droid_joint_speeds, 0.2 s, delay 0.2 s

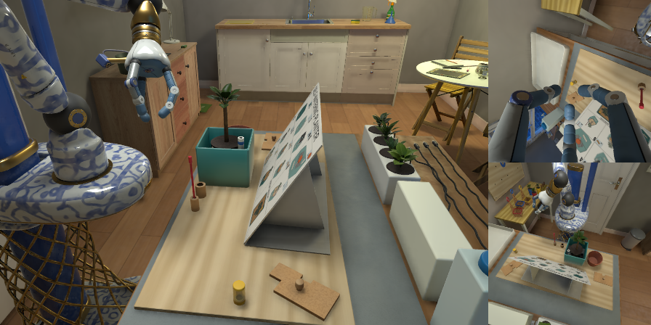R joints -59 -27 -41 127 -56 86 -43, 348 -145 341, 16 -61 -77, 29 78 -56, 31, tips 0 -24 147, 20 12 146, -21 12 147. Torso joints 533. Base. Camera 622 -778 583, -11 87 -48, 99 12 -2

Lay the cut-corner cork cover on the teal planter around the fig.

[0.00, 0.00, 0.00, 0.00, 0.00, 0.00, 0.00, 0.78, 0.000, 0.000, 0.000, 0.000, 0.000, 0.000, 0.000, 0.000, 0.000, 0.000, 0.000, -0.057, 0.00]
